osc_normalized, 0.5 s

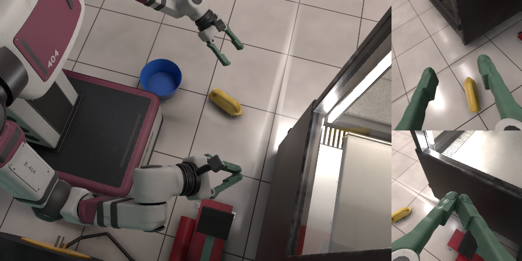R 499 -112 600, 72 43 -54, 38 -90 -21, 0. L 413 327 383, 75 -29 -59, -37 -93 0, 60. Camera 451 -321 1379, -7 34 -94, 96 27 2

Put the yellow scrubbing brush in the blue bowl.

[-0.001, 0.001, -0.316, 0.000, 0.000, 0.000, 0.99, 0.001, 0.002, -0.307, 0.000, 0.000, 0.000, -0.20]
